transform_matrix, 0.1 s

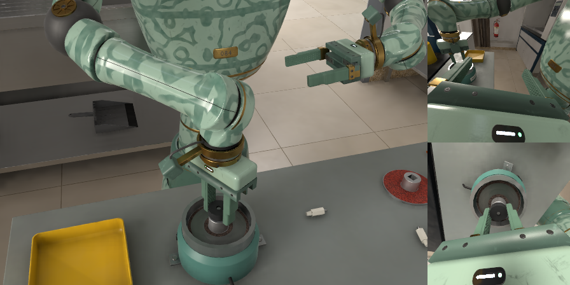R 542 -128 105, 0 0 -100, -86 -51 0, 34. L 354 91 241, -5 -99 -14, -98 8 -16, 110. Camera 1011 -269 620, -77 21 -61, 27 96 1
right matrix: 0.506 -0.862 -0.001 0.542 -0.862 -0.506 0.001 -0.128 -0.002 0.001 -1.000 0.105; gripper: 0.034
left matrix: -0.169 -0.984 -0.053 0.354 -0.130 0.076 -0.989 0.091 0.977 -0.161 -0.141 0.241; gripper: 0.110

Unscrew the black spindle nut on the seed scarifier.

right matrix: 0.521 -0.854 -0.001 0.543 -0.854 -0.521 0.001 -0.127 -0.002 0.000 -1.000 0.106; gripper: 0.024
left matrix: -0.170 -0.984 -0.054 0.354 -0.130 0.076 -0.989 0.091 0.977 -0.161 -0.141 0.241
